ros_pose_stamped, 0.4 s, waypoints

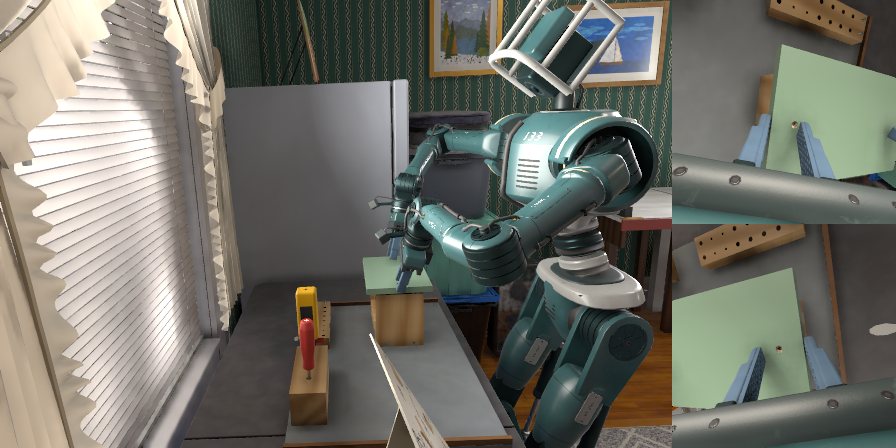R 398 -219 932, 26 23 -94, 3 -97 -23, 46. L 403 1 930, 23 -35 -91, -10 -94 34, 31. Base. Camera 555 1122 1351, 0 -97 -23, -100 1 -4
right_pose: {position: {x: 0.3982, y: -0.2186, z: 0.9318}, orientation: {x: -0.985, y: -0.001, z: -0.131, w: 0.115}}
right_gripper: {position: 0.0458}
left_pose: {position: {x: 0.4032, y: 0.0009, z: 0.9304}, orientation: {x: 0.976, y: -0.029, z: 0.125, w: 0.176}}
left_gripper: {position: 0.0315}
base: {forward: 0.0000, left: 0.0000, turn_left: 0.000}

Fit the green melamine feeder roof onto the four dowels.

right_pose: {position: {x: 0.3970, y: -0.2109, z: 0.9327}, orientation: {x: -0.982, y: -0.008, z: -0.134, w: 0.129}}
right_gripper: {position: 0.0441}
left_pose: {position: {x: 0.4004, y: -0.0058, z: 0.9321}, orientation: {x: 0.973, y: -0.032, z: 0.128, w: 0.190}}
left_gripper: {position: 0.0298}
base: {forward: -0.0005, left: -0.0003, turn_left: 0.000}
